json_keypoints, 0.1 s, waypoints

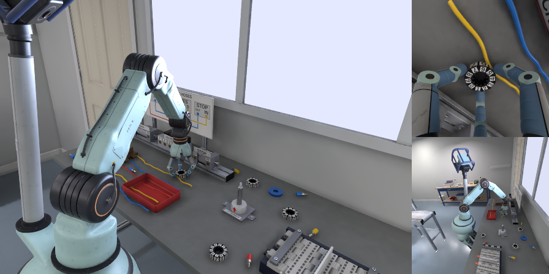R 475 180 17, 0 -1 -100, -34 94 -1, 54, tips 0 -35 147, 30 17 147, -31 18 147. Base. Camera -276 -576 655, 71 58 -40, 64 -77 2
{"arm": {"points": [475.7, 181.4, 137.2, 487.8, 145.7, 17.4, 462.5, 215.2, 17.0], "thumb": [0.0, -34.8, 146.6], "index": [29.9, 17.5, 146.9], "middle": [-30.7, 17.8, 146.8]}, "base": [0.0, 0.0, 0.000]}

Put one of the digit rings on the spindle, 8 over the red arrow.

{"arm": {"points": [474.6, 179.8, 135.7, 484.1, 154.8, 15.6, 465.7, 205.4, 15.7], "thumb": [0.0, -19.0, 141.9], "index": [9.4, 5.5, 139.2], "middle": [-10.3, 6.3, 139.1]}, "base": [0.2, -0.4, 0.000]}
